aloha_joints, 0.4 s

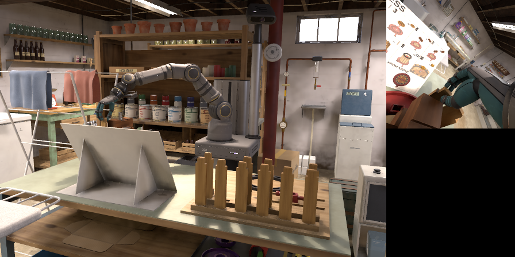R joints 42 35 -7 70 41 35 -50, 529 -398 253, 19 -8 -98, 91 -37 21, 18, tips 12 24 105, 20 55 105, 6 55 106. Torso joints 584. Base. Camera 1742 509 461, -92 -36 -17, -37 93 1
[0.738, 0.610, -0.126, 1.221, 0.712, 0.613, -0.871, 0.22, 0.012, 0.024, 0.105, 0.020, 0.055, 0.105, 0.006, 0.055, 0.106, 0.584, 0.000, 0.000, 0.000]

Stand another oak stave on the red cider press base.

[0.722, 0.595, -0.150, 1.182, 0.683, 0.660, -0.822, 0.28, 0.013, 0.020, 0.105, 0.020, 0.057, 0.105, 0.005, 0.057, 0.105, 0.584, 0.000, 0.000, 0.000]
